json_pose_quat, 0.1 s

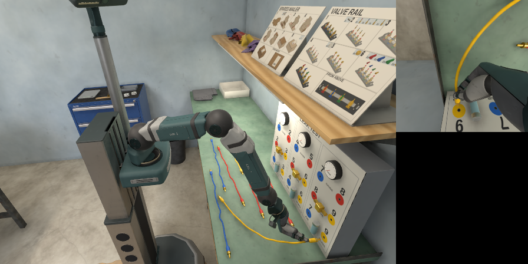R 675 -285 74, 76 -57 -31, -9 38 -92, 0, tips 16 38 126, 16 55 126, 6 45 63. Base. Camera 264 -769 909, 3 86 -52, 100 -7 -6
{"arm": {"position": [0.675, -0.285, 0.074], "rotation": [0.326, -0.268, 0.763, -0.489], "gripper": 0.000, "thumb": [0.016, 0.038, 0.126], "index": [0.016, 0.055, 0.126], "middle": [0.006, 0.045, 0.063]}, "base": [0.000, 0.000, 0.000]}

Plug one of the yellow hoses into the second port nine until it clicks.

{"arm": {"rotation": [0.327, -0.268, 0.763, -0.488], "thumb": [0.017, 0.061, 0.117], "index": [0.020, 0.033, 0.117]}}
